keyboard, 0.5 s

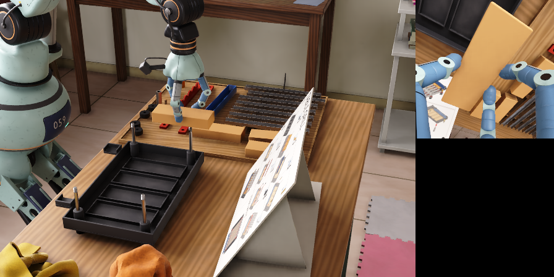R -60 635 1293, 0 100 -1, 30 1 95, 44, tips 0 -40 146, 18 18 143, -18 18 143. Base. Camera 1585, 0 48 87, 100 1 0

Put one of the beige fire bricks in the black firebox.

> a57 f24 s95 k1 x15 index -1 2 -1 middle 1 1 -1
